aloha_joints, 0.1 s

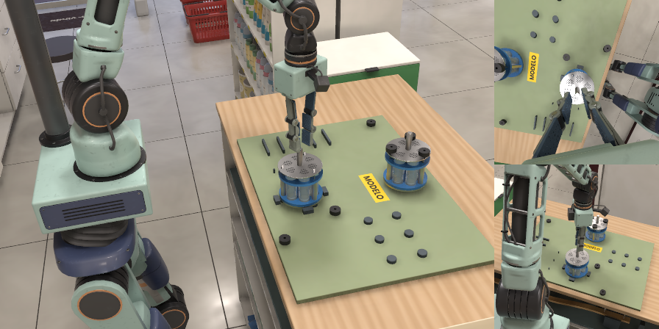R joints -15 17 -20 118 8 47 51, 435 -18 174, -1 1 -100, -88 -48 0, 25. Torso joints 438. Base. Camera 148 -1032 832, 13 82 -56, 98 -20 -7
[-0.263, 0.291, -0.355, 2.053, 0.144, 0.828, 0.897, 0.18, 0.438, 0.000, 0.000, 0.000]

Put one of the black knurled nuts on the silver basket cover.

[-0.234, 0.335, -0.381, 2.005, 0.172, 0.840, 0.850, 0.21, 0.438, 0.000, 0.000, 0.000]
